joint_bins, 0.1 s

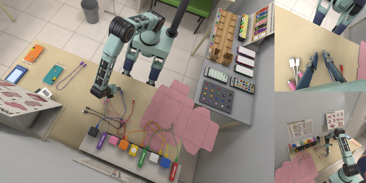R joints 17 56 4 89 -1 67 132, 419 -89 46, -50 17 -85, -45 79 42, 22. Torso joints 380. Base. Camera 819 102 1105, -38 -4 -92, -34 93 10

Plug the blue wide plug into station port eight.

113 116 122 148 118 106 149 41 128 128 128 128
